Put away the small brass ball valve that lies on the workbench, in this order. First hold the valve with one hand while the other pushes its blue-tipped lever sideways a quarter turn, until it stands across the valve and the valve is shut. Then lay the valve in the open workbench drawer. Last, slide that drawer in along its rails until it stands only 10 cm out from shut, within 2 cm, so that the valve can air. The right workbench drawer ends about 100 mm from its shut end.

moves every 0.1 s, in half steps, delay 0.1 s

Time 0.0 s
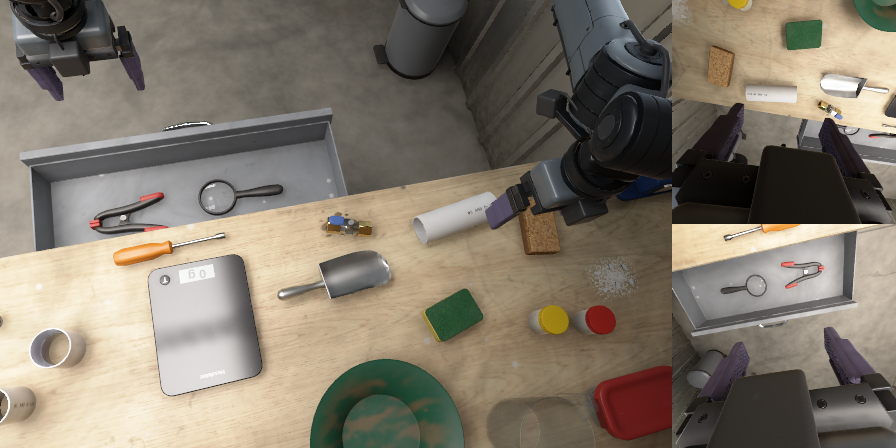C571 R440649344500600500403500478094e419553410 L585643302500600500403500478094e599619386

hold
B505501494
B518505480
B532508465
B541510455
B541510455
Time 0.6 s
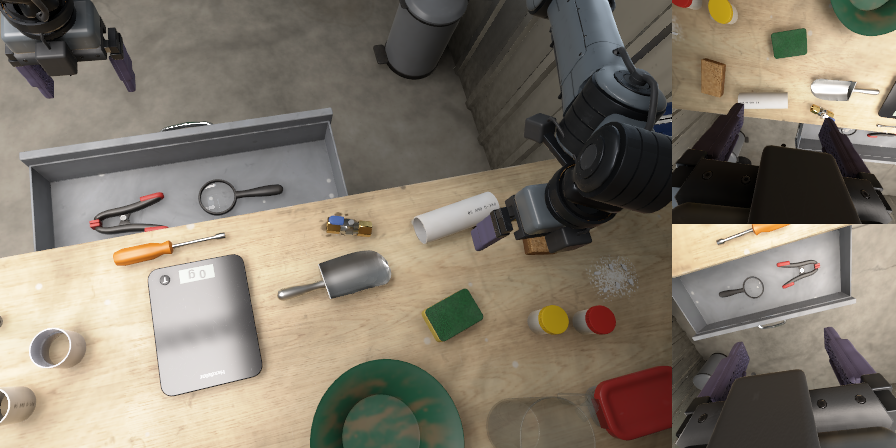C571 R437649344500600500401500483094e420553411 L579643294500600500401500483094e598619377

B531508465
B515504483
hold
hold
hold
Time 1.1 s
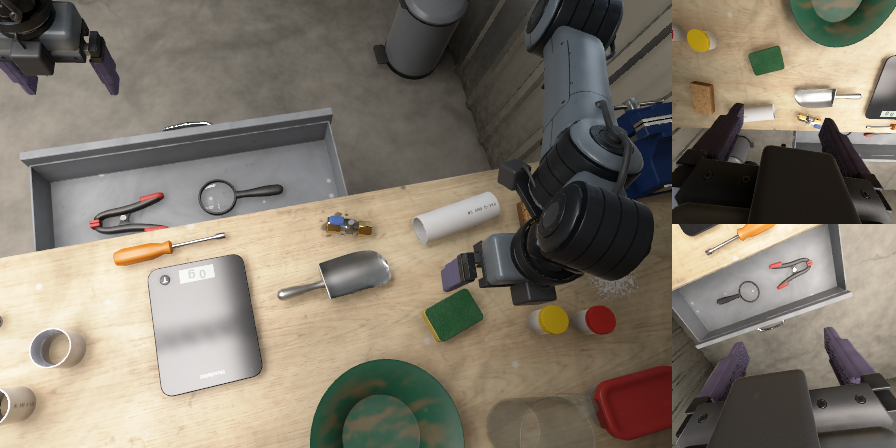C571 R431649344500600500400500494094e422553413 L568643279500600500400500494094e596619359

hold
hold
R516506498496496498460 L493520507484500502460
R531514493492492495460 L484540514469500505460
R537518496491490493460 L480550522465502504460
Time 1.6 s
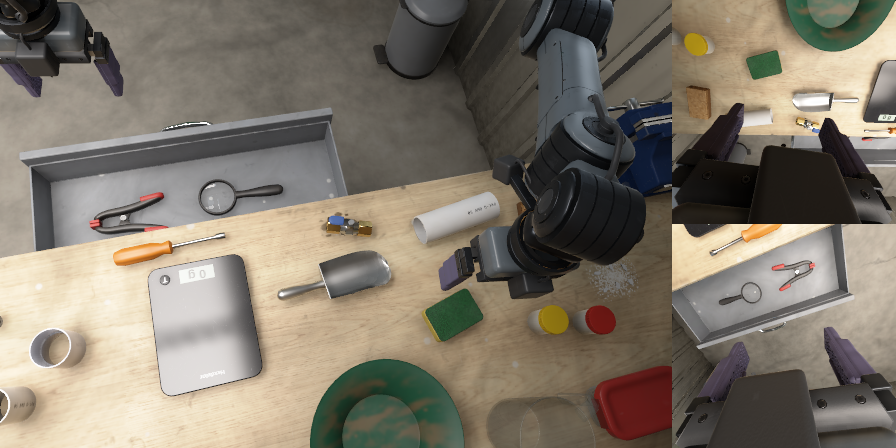C571 R434650343501600498400501491094e421554413 L567646280499600491400498493094e596623362

R535516492489488493500 L480544518463502504500
R535516492488488495500 L480546518463502506462
R537516494490490495460 L482546518463500506500
R537516492491490493460 L482544518463500506500
R535516492491490493460 L480542518463502506500
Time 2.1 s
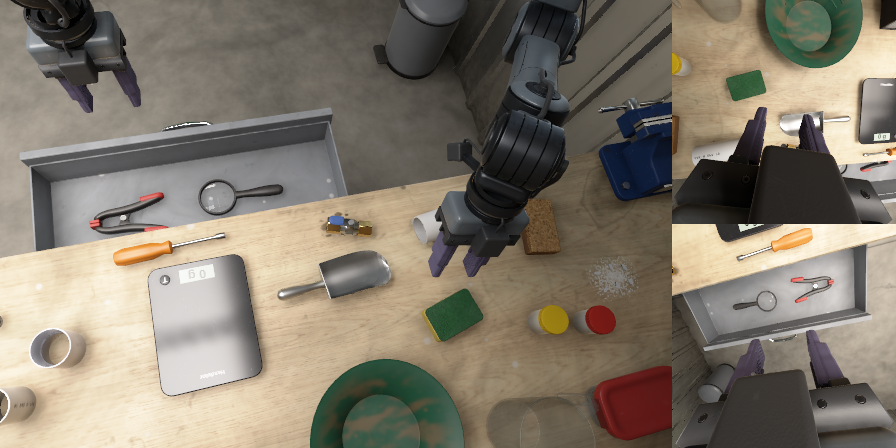C571 R444654341508599489402505481046e419560416 L562658285494590457400491496042e603648378

R535516492490490495461 L480542520463502506500
R537516494490490495500 L482540520463502506500
R537516494491490493500 L482540520463502504500
R537516492491488493500 L480540520463502504500
R535514492490490495500 L480538518465502506500
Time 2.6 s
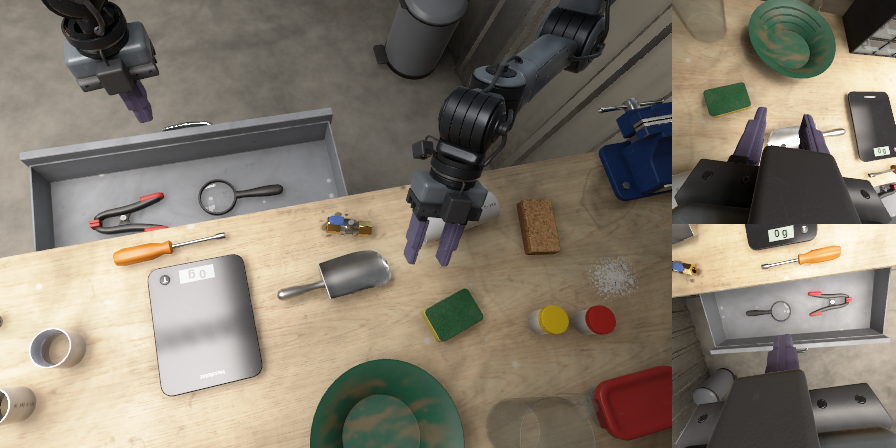C571 R453659340515597482405509470000e417565417 L556670291489570429401486502042e624658388

R535514494488490495500 L482538520467504505500
R535516494489490493500 L484536520472508503500
R535514492491490493500 L486534521476510499500
R537514492491490493500 L486530519480512498500
R535516494490490495500 L486528517484514496500
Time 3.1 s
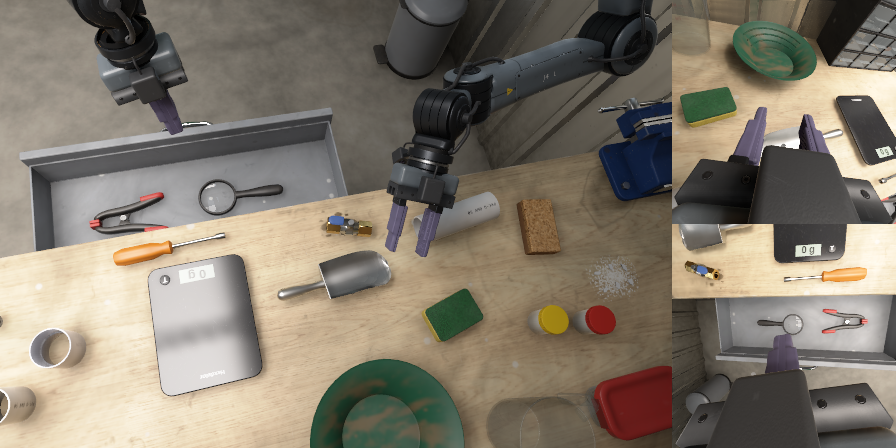C571 R464663337522594474409511460000e416569417 L551679296482547414402486512042e640652383

R537516494490488495500 L486526517491516493500
R537516494491488493500 L486522517495518491500
R535514494491490493500 L488518515499522488500e522492500
R537514494488490495500 L488518515503524486500e526488499
R537514492488490495500 L489514511506526485500
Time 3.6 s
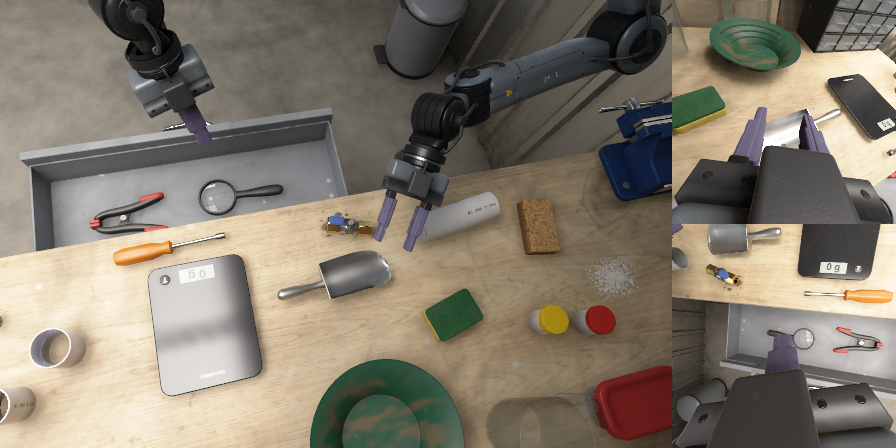C571 R473667336531590469414512450000e415576416 L548686301471544415405495530042e644651383

R535514494491490493500 L491514511510528481500
R535514494491490493500 L493512511512530479500
R537516494491490493500 L495512512512528481500
R537516496490490495500 L495512514514528481500
R537514494490490495500 L493512513514530479500
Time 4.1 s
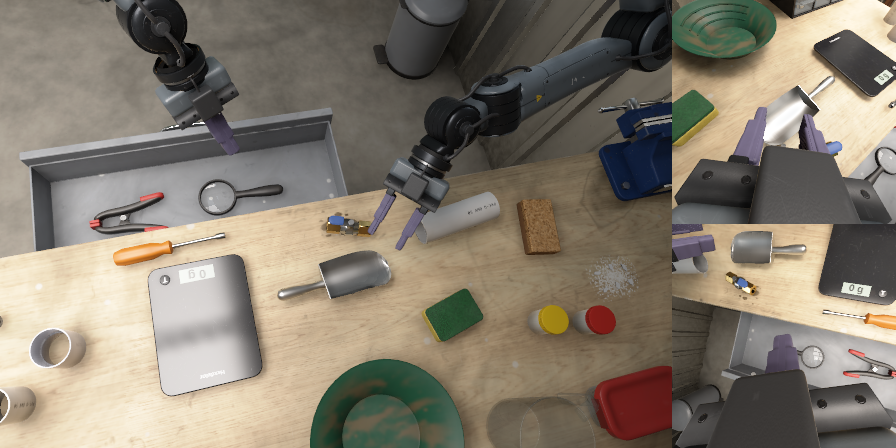C571 R484672334539585464420511441000e414584415 L546689304459557429416507554042e649649383

R535514494490490495500 L495512512512530479500
R535514494491490493500 L495512514512530479500
R537514494491490493500 L495512514514528479500e483480470
R537514494490490495500 L495512514514528479500
R535514494488490495500 L497510512514528479500
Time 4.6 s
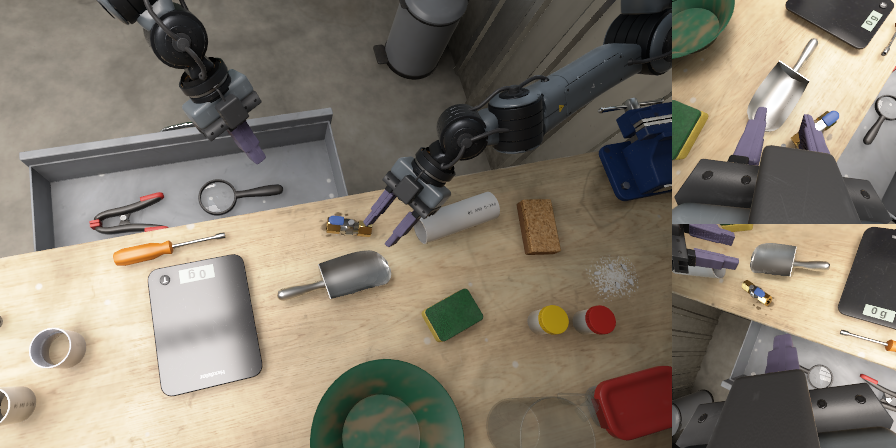C571 R494676332547579461427510432000e415594413 L544693308455573449436514576042e647645378

R535516496491490493500 L497512514514528479500
R535516496491490493500 L497512514512530479500
R537514496490488495500 L499512514512530479500
R537514496490490495500 L499510514514528479500
R535514494491490493500 L497510512514528479500
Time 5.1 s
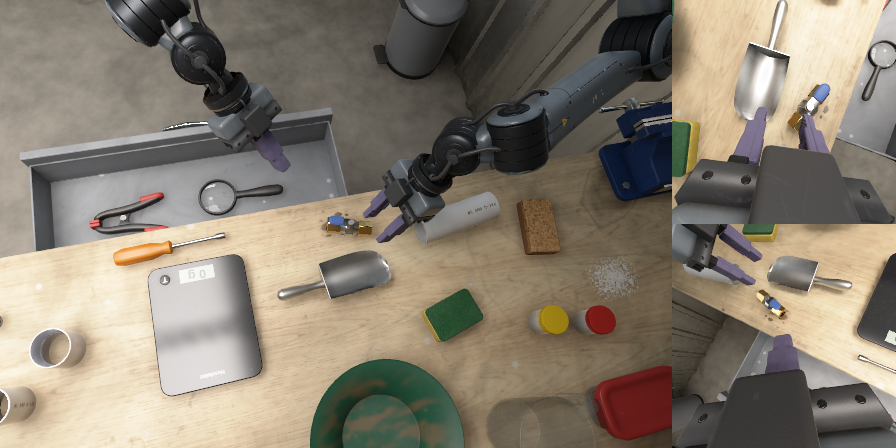C571 R503679331555573459434507425000e416606413 L544696311459585468460514591042e638639369

R535514496491490493500 L497510512512528479500
R537512496488490495500 L499510514512528479500
R537514496488490495500 L501510514512530479500
R535514496491490493500 L499510512512530479500e449454472
R535514494491490493500 L499510514512528479500e443442468
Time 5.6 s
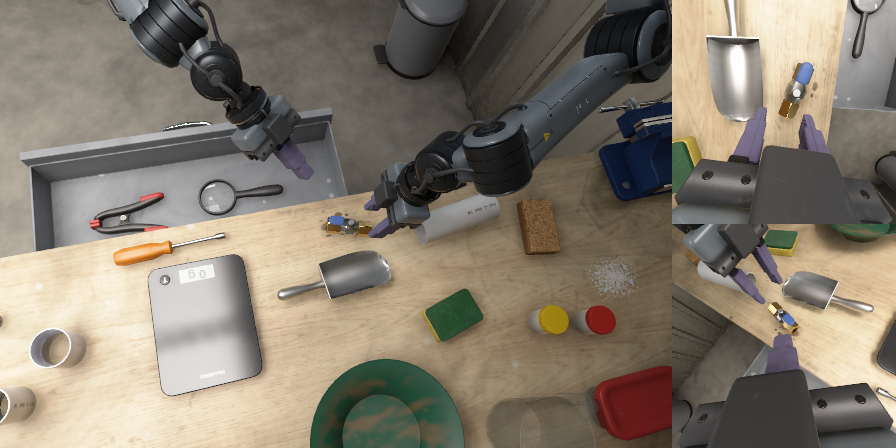C571 R514684329564564458443503418000e420617412 L543699315472596491492507599042e625630361

R533514493490490495500 L501506510512526481500e442442474
R522508498 L504502504507516489500e463464486
L502500502
hold
hold
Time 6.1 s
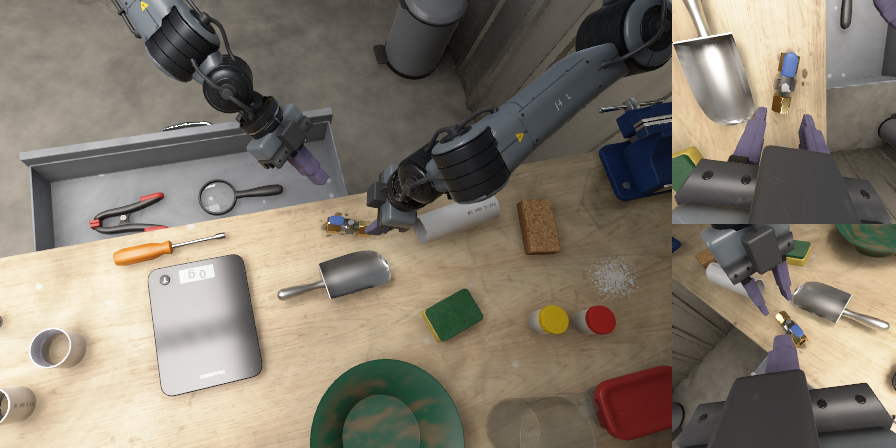C571 R519686328568560458448500415000e423624411 L543700317482598501507500600042e615619356

R503514474 L494534497
R507530449 L488568497
R511536439 L488570499500502500500
R507536438 L490558499
R507536438 L494540497
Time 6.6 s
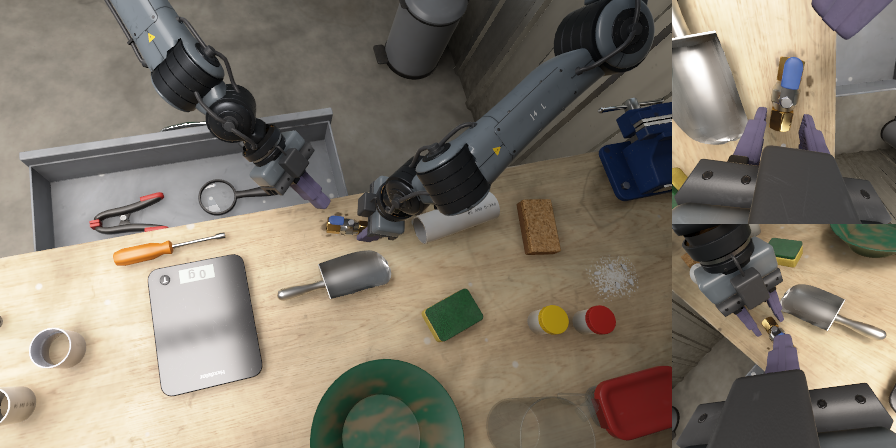C571 R521692318568560459448500415000e429632406 L541712317482598501508500600042e609623358

R508534445 L496526500
R506520466 L498512500
R501506490
hold
R500500500
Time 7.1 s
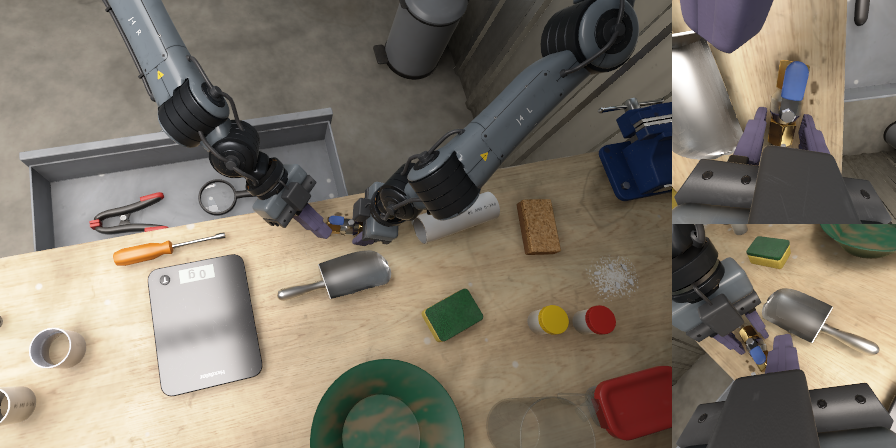C571 R522698308568560459448500415000e436639399 L540717316482598501508500600042e606625360

R500502500 L500500500500500500460
R502508502 L500500500500500500460
R506516505 L500500500500500500460
R508518505
R508518505 L500500500500500500468
R508518503
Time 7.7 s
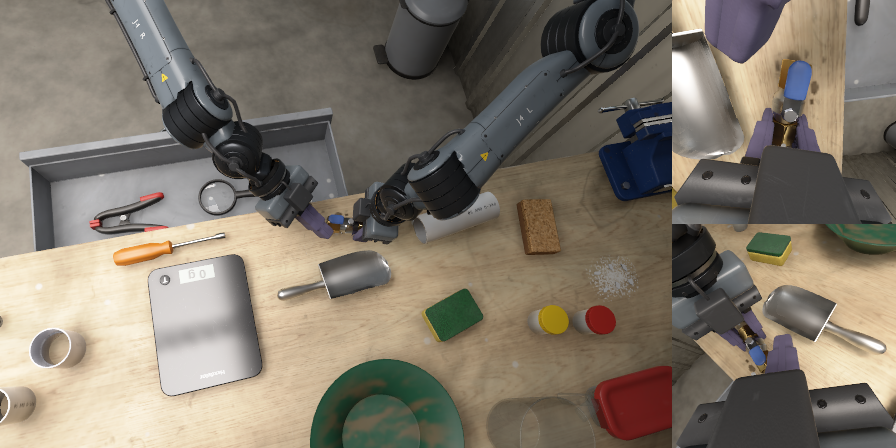C571 R523700309568560458448500415000e437640399 L540717316482598501508500600026e606625360

R508518503
R508518505
R506516505
R504510502
hold
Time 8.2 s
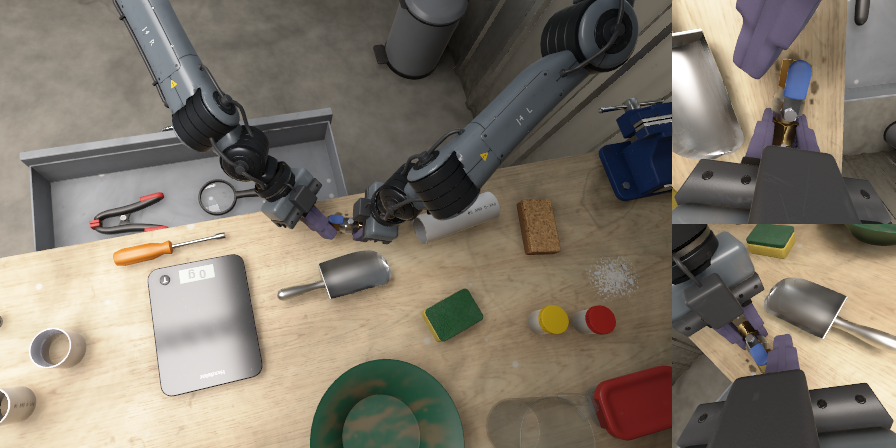C571 R525706310568560458448500415000e439642400 L541717316483598501508500600026e606625360

hold
hold
R501500512
R501502524
R501506528500502500500
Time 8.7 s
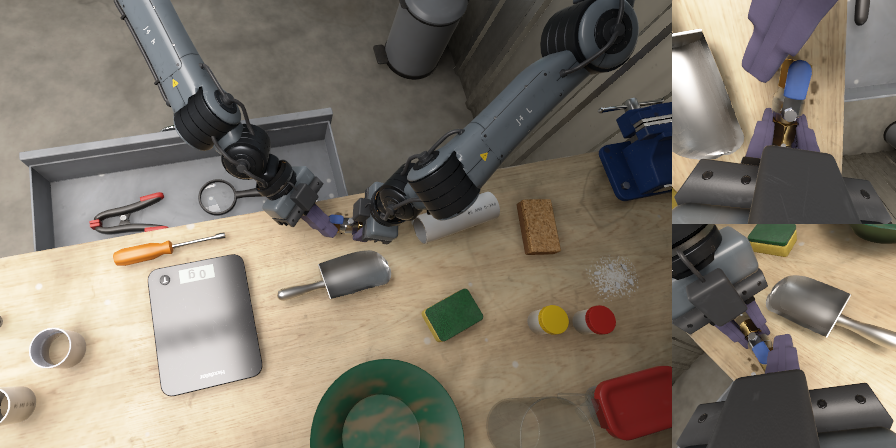C571 R525706312568560458448500415000e439643400 L540717316483598501508500600026e606625360

R501506524
R503508526500512500500
R503510528502522500500
R507510531504528498500
R511510533504530498500
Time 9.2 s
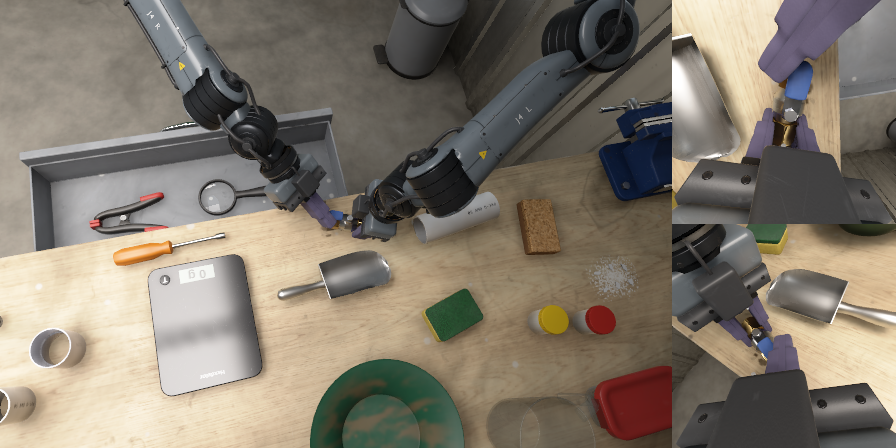C571 R525706316561560448436499423000e437643407 L540717318483598502512500599026e606625360

R515510534504532498500
R519510532504532498500
R523510531502532498500
R525512529502532498500
R527512527504532498500
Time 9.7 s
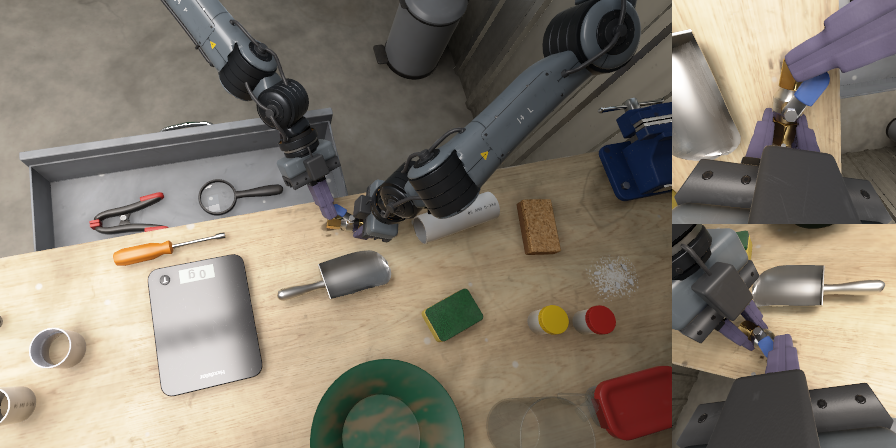C571 R525706320540559430414499449000e440649419 L541717318483599502512500599026e607625360

R530510525504530498500
R532510523504530498500 L493500491500492500500
R532510519504532498500
R535510516502532498500
R537510514502532498500
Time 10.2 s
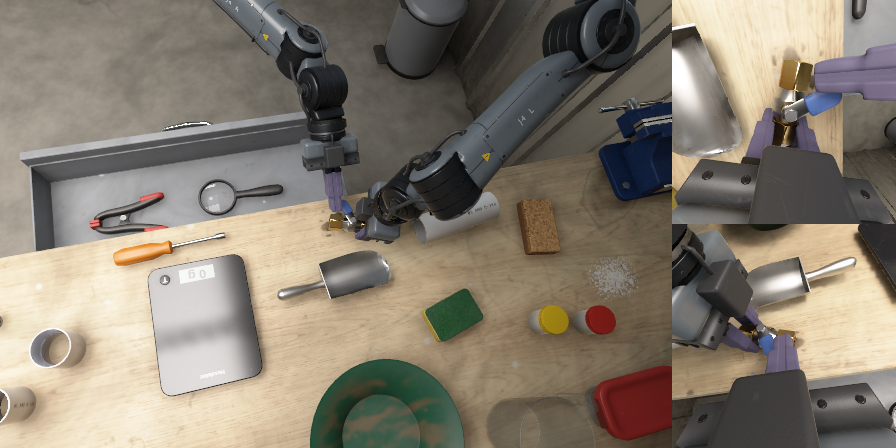C571 R528706323514559421402499481000e455661427 L542717317483599502511500599026e607625360

R537510512502532498500
R536512506504530498500e598536488
R536510502504528498500
R534510500504524498500
R532510499502512498500
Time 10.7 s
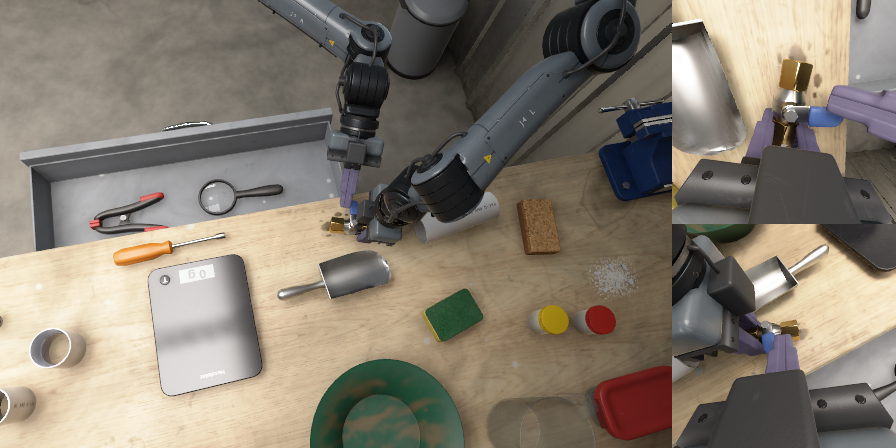C571 R532707325489559420401500514000e479671427 L542717316483599502509500600026e606625360

R524510499502502500500
R506504499
R486496497
R466488496
R456482493
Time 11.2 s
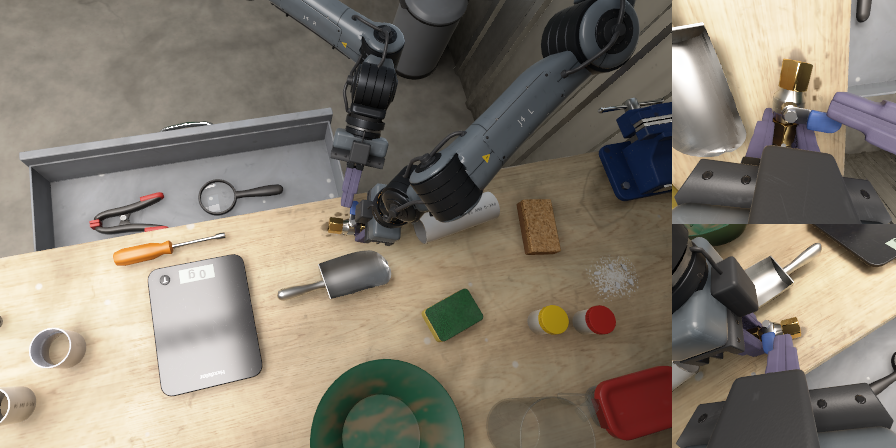C571 R531706325486560421402499518000e485672426 L541717316483598502508500600026e606625360

R470488497
hold
hold
hold
R482482518502498500500 L502492500
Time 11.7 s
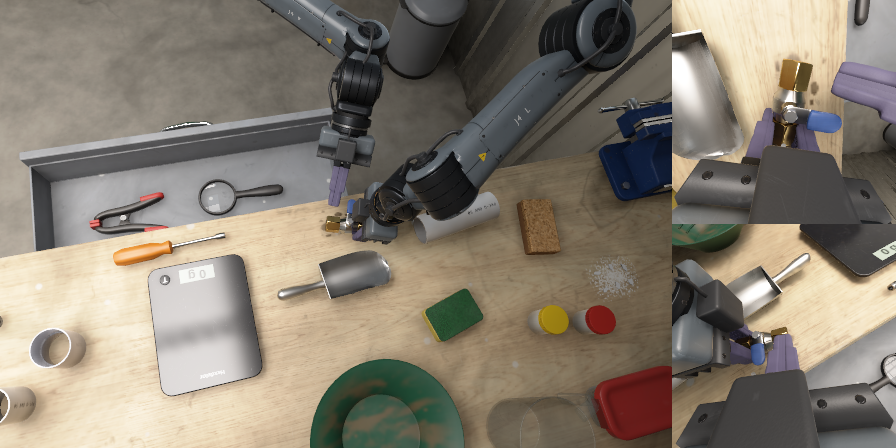C571 R526704324486560421401500517000e479671427 L540717316483599502508500600026e605625360

R462468540504494498500e445482524 L500482500
R443480560504492498500e413468539 L498462504
R432496571504492500500e394452549 L499444510500498500500
R429504577506490501500e386436550 L502452534500494500500
R430504575506490501500e381420544 L500470560500492502500e553506498
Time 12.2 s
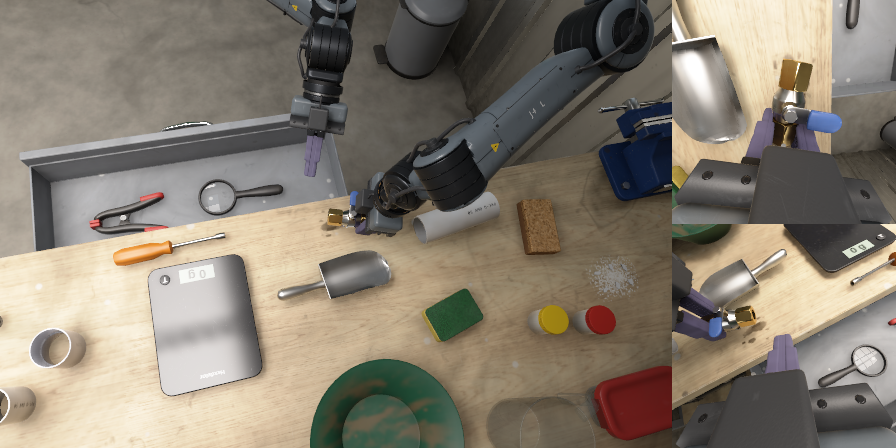C571 R513700339491563423401500511000e461664436 L541708318483599501507500600026e609623358

R429506577506490501500 L499488582500490502500e553498496
R429504577506490499500 L502496595502488500500e547488493
R428504577506490499500 L503500603502486500500e538496498
R431504577506490501500 L502500597502486500500e528500501
R445506585506488501500 L502500559e512498499
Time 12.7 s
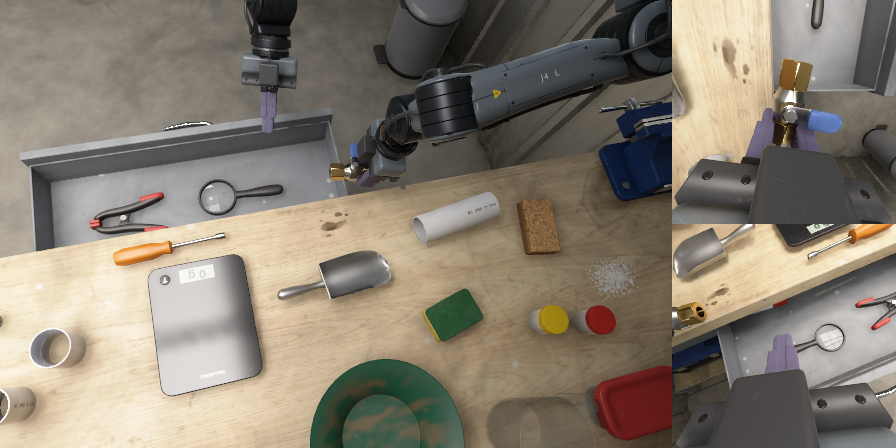C571 R495701358498567426400500502000e430636443 L541706340483598499497501600026e623623357

R459504584508486499500
R476502552 L500498498
hold
R502502500500500500500
hold
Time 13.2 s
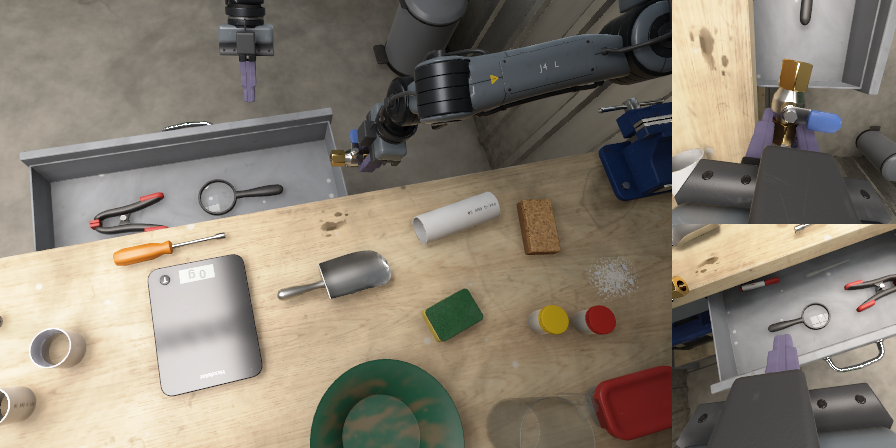C571 R486701375505571429400500494000e419616438 L542706348483599499493500600026e624623357

hold
R500500500
B498496500
B491486499
B483473499
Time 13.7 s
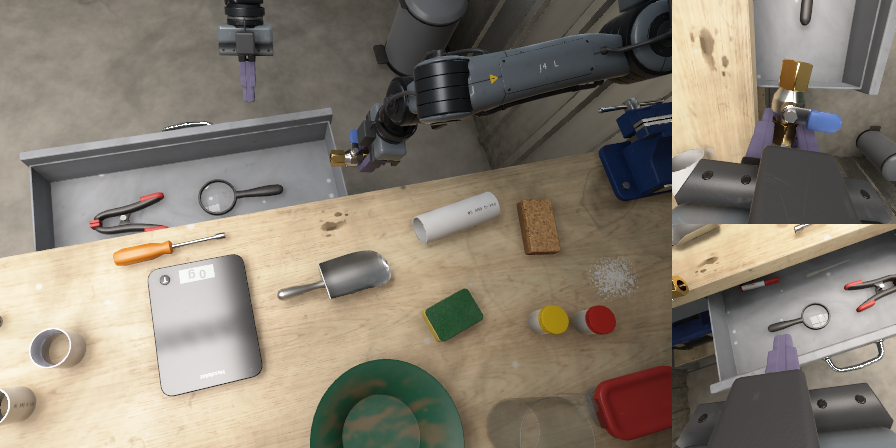C571 R485701375505571429400500494000e418615438 L541706348483599499493500600026e624623358

B477463498
B473457497
B474458497
B478465498
B486477499
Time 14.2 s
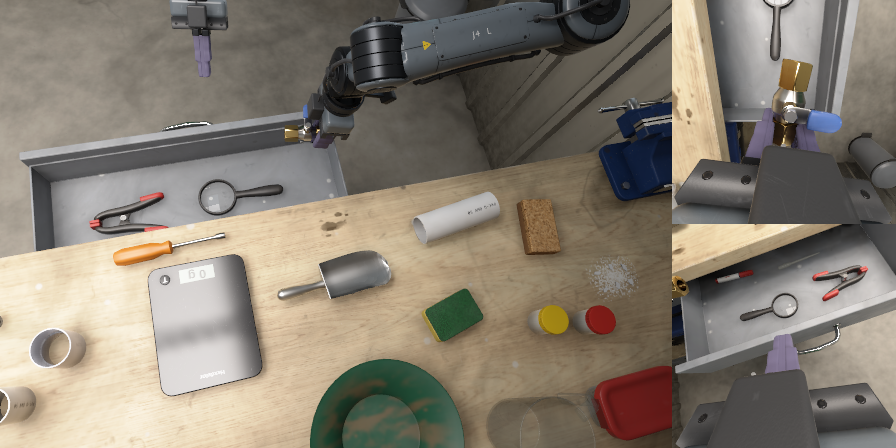C571 R462701388504571430400500495000e398615451 L517706360483598499494500600026e603623368

B494491500
hold
hold
hold
hold
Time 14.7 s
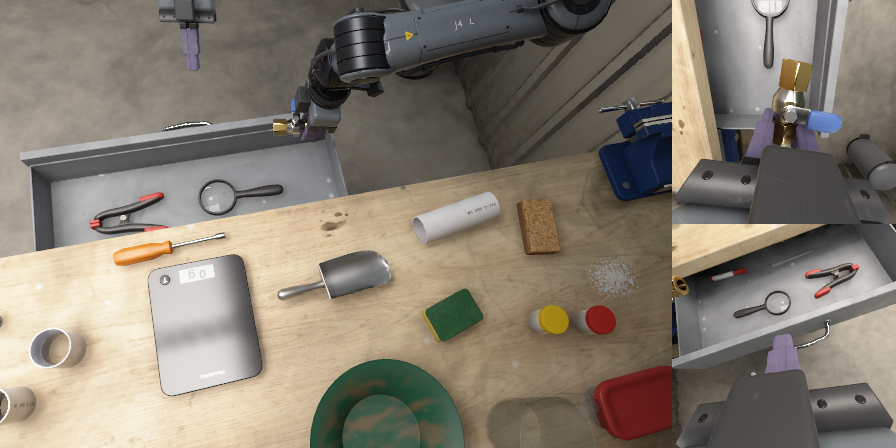C571 R458701390504571429400500495000e392615454 L514706362483599499494500600026e597623371

hold
hold
R500514500 L500536500
R500530500 L500572500
R500536500 L500586502
R500534500 L498584498
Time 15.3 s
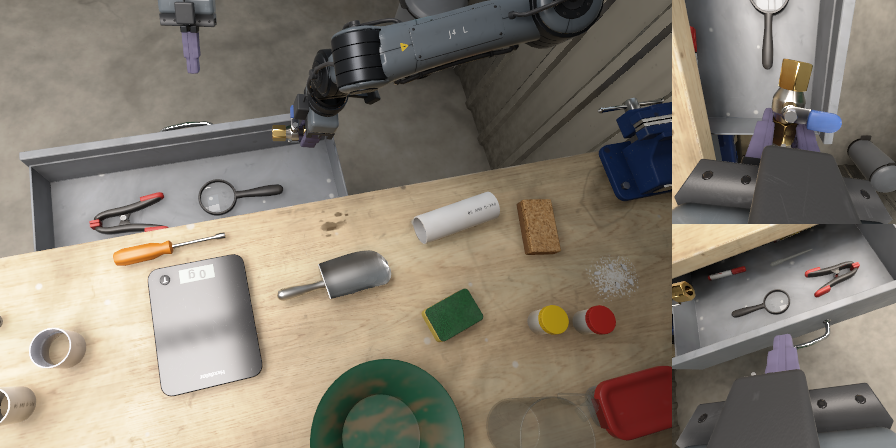C571 R458705390504571429400500495000e393618455 L514714362483599499494500600026e596627373

R498532500 L500584498
R500534500 L500584500
R500534500 L500584502
R500534500 L500584500e472528521
R498534500 L500576500
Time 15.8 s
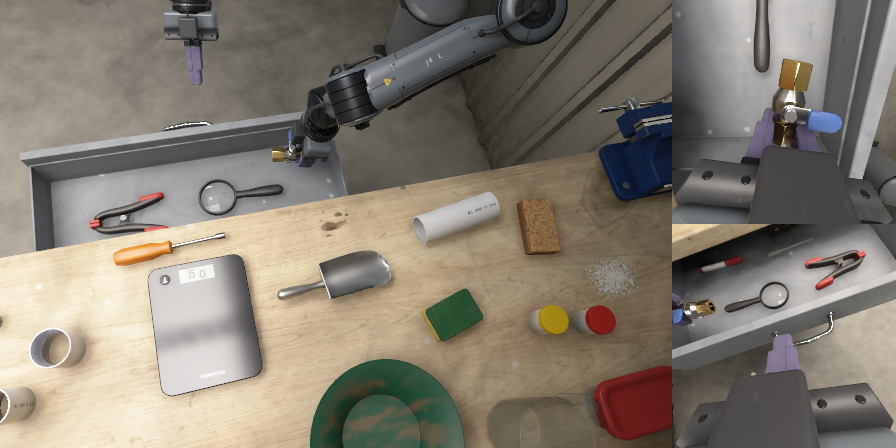C571 R458713390504571429400500495000e396623458 L513735362483599499494500600026e590637379

R498532500 L500564498
R500532500 L500548500
R500534500 L500530500
R500534500 L500516498
R500530498 L500510500
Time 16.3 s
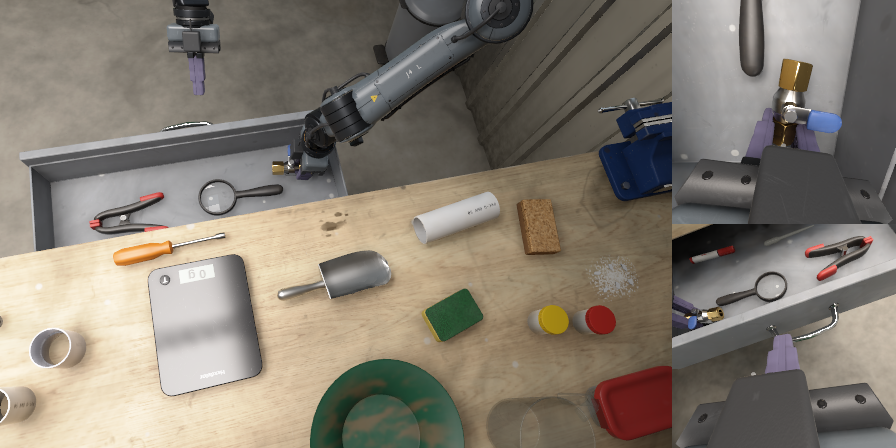C571 R458724390504571429400500495000e399629460 L513754362483599499494500600026e583642385

R500518500
L500500500
hold
R498500500
hold
L498500500
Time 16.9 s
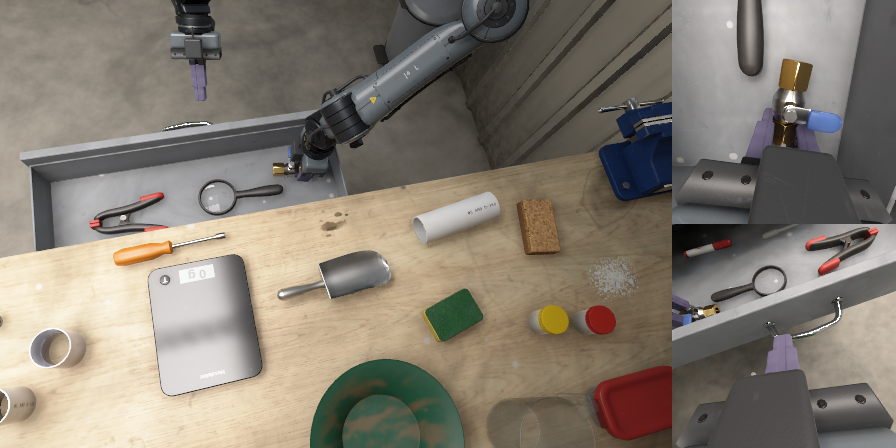C571 R458728390504571429400500495000e401631461 L513755362483599499494500600026e582643385

L498502500
L500502500
hold
hold
L500500500500500500520
hold
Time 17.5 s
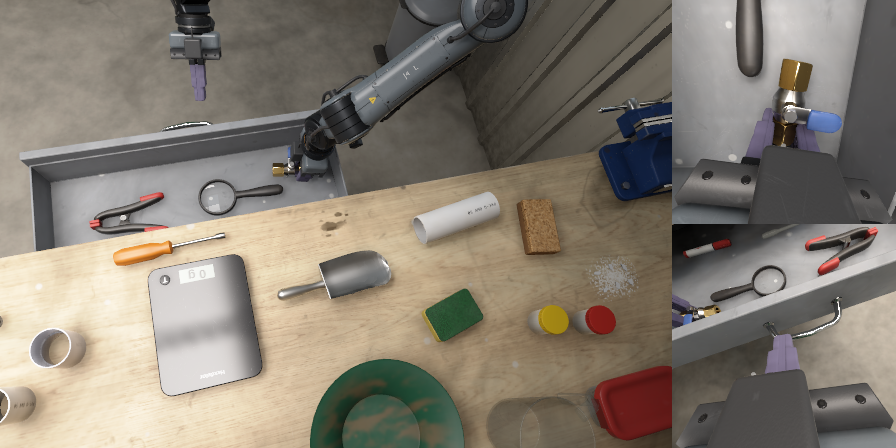C571 R458728390504571429400500495000e401631461 L513756362483598499494500600026e582643386

hold
hold
hold
hold
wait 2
R503512490 L500472500
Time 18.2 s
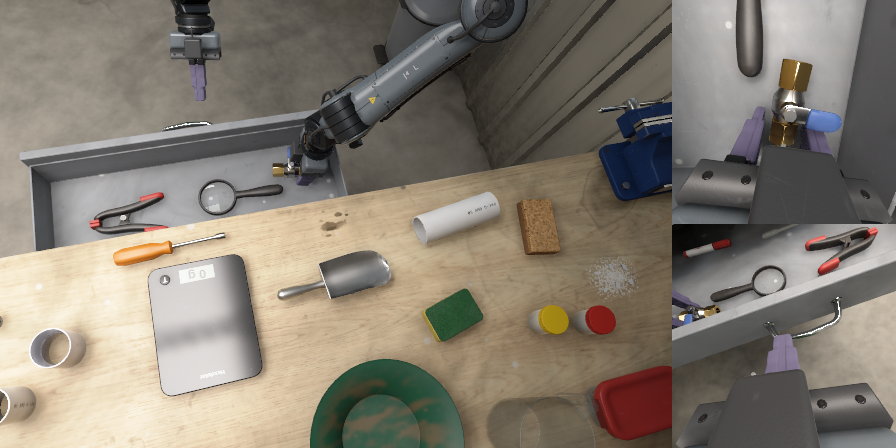C571 R458728390504571429400500495000e401631461 L513756362483598499494500600046e581643386

R506524481 L500442500
R507526475 L502424496
R505526476 L500418500e533464471
R505524476 L498412502e527460471
R507522477 L500408500e525462472
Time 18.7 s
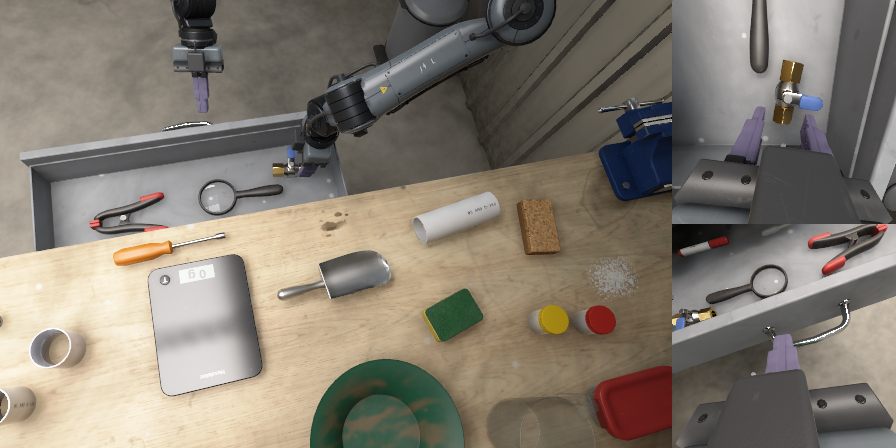C571 R459733385504571429400500495000e404636460 L513740362482598499494500600046e589637380

R506514479 L500406500
R504504480 L500404500
R504500484 L498404500
R503500488 L500412500
R503500488 L500446500
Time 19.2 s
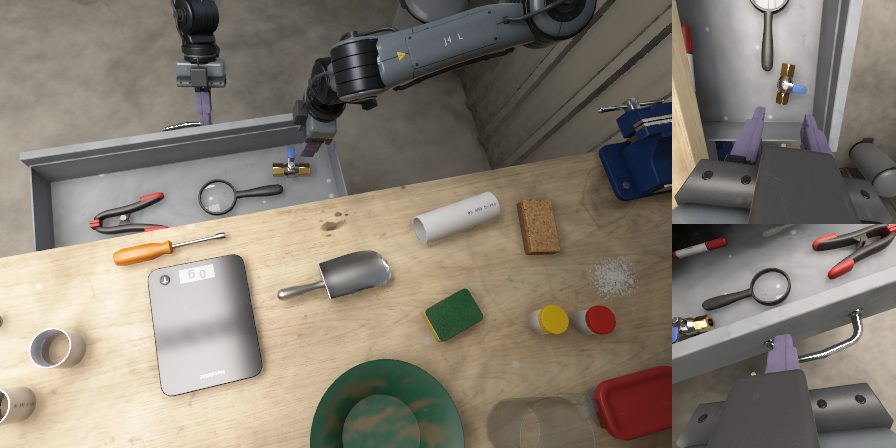C571 R460736379504571429400500495000e406640458 L513714362482598499494500600046e596627373

R503500486
R504500484 L498500502
R505500476
R508500465
R511500455
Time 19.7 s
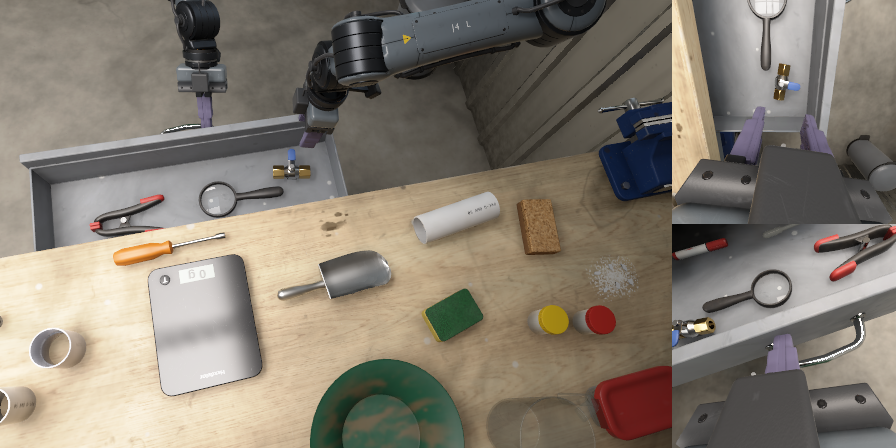C571 R461736377504571430400500495000e407641457 L513707362483598499494500600046e596624372

R514500443
R515500435
R517500431e516522465
R517498433
R515498435
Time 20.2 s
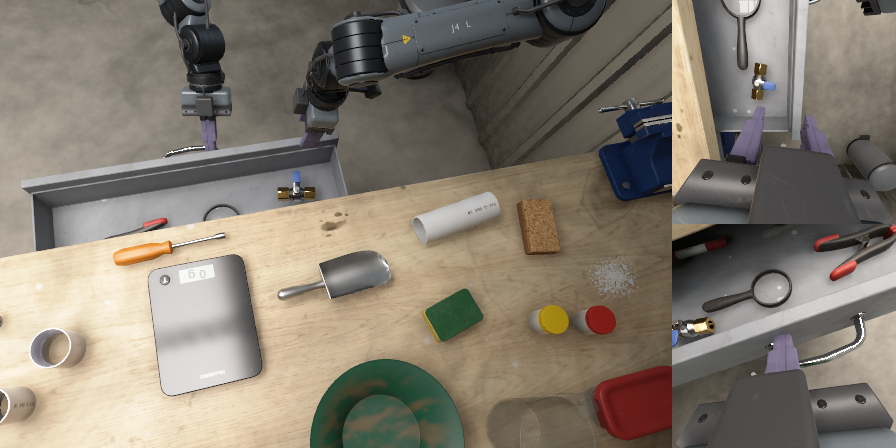C571 R464737361504571430400500495000e410647451 L513707362483598499494500600046e596624372

R517498435
R517498435
R517498435
R514498441
R514498447
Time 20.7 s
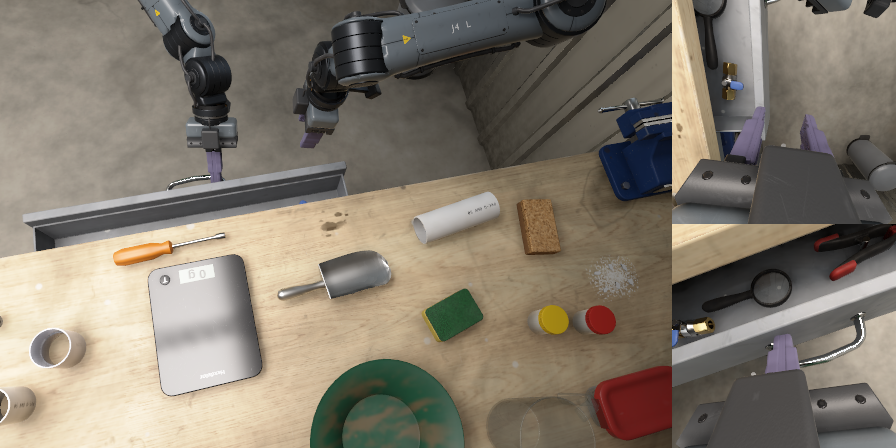C571 R468737344504571430400500495000e416653442 L513707362483598499494500600046e596624372

R511498457
R510498467
R506498483
hold
hold
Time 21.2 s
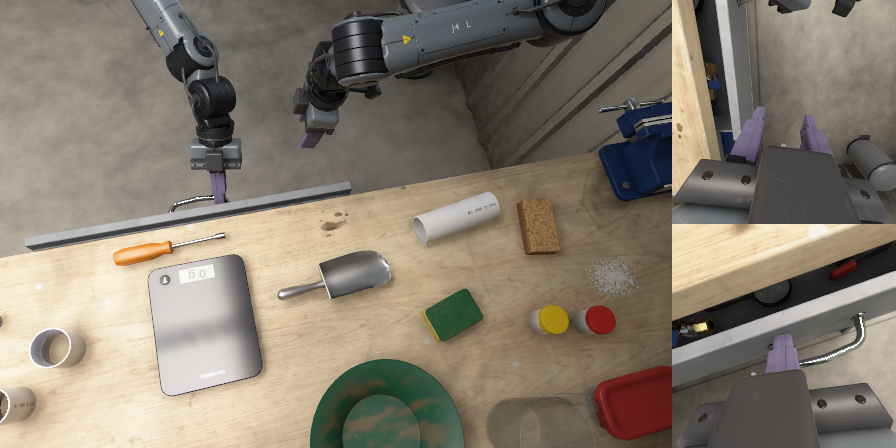C571 R471737334504571430400500495000e421656437 L513707362483598499494500600046e596624372

R493482527500500500540
R486464559500500500540e454466531
R480462574500500500540
R482462571500500500540
R485460569500500500540
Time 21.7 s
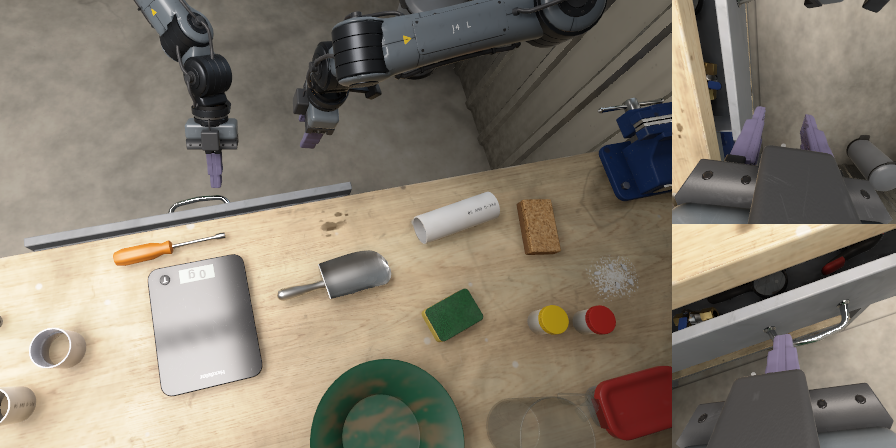C571 R468730344504571430400500495002e413650442 L513707362483598499494500600046e596624372

R483462565500500500530
R490478541
hold
R502500500
hold
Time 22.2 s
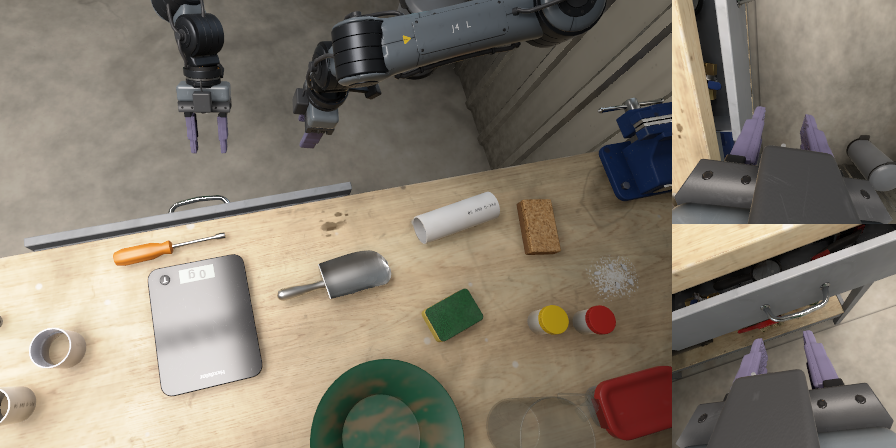C571 R466723357504571430400500494046e406641449 L513707362483598499494500600046e596624372

hold
hold
hold
hold
hold
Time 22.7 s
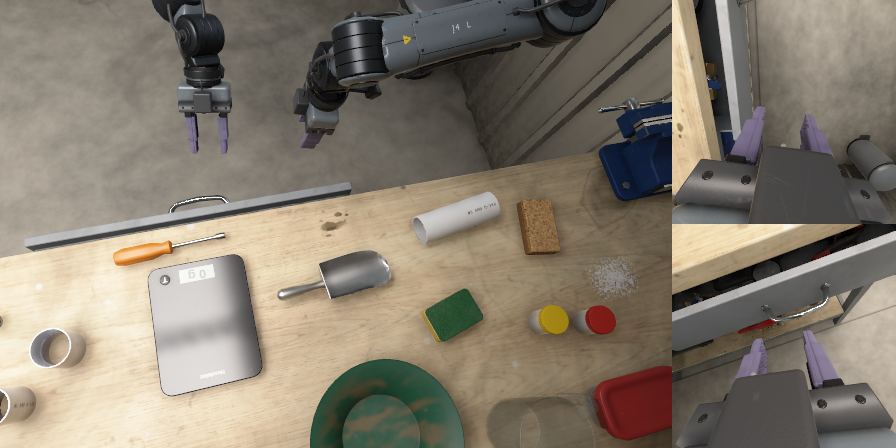C571 R466723357504571430400500495046e406641449 L513707362483598499494500600046e596624372

hold
hold
hold
hold
hold
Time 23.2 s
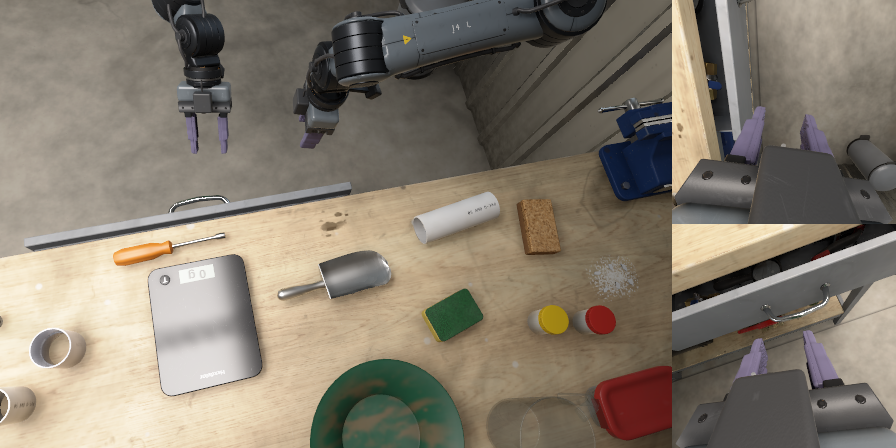C571 R466723357504571430400500495046e406641449 L513707362483598499494500600046e596624372

done
